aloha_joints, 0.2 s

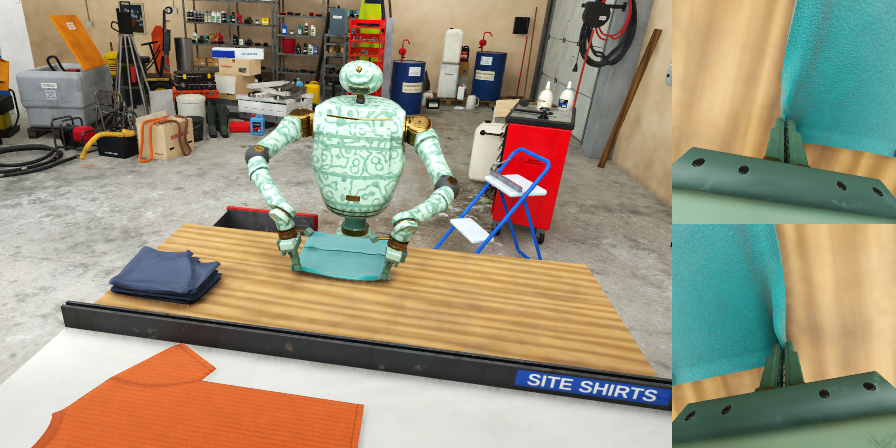R joints 82 25 -107 65 120 -65 -38, 549 -142 849, -1 26 -97, 100 1 -1, 4. L joints 62 28 -68 67 100 -88 -31, 548 167 851, 0 -26 -97, -100 -2 0, 3. Torso joints 374. Base. Camera 2055 210 1697, -91 -13 -40, -16 99 3
[1.079, 0.484, -1.191, 1.162, 1.743, -1.537, -0.539, 0.03, 1.430, 0.431, -1.873, 1.127, 2.090, -1.132, -0.655, 0.04, 0.374, 0.000, 0.000, 0.000]

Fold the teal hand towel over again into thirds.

[1.086, 0.469, -1.187, 1.126, 1.742, -1.537, -0.560, 0.02, 1.426, 0.423, -1.868, 1.107, 2.094, -1.137, -0.666, 0.02, 0.374, 0.000, 0.000, 0.000]
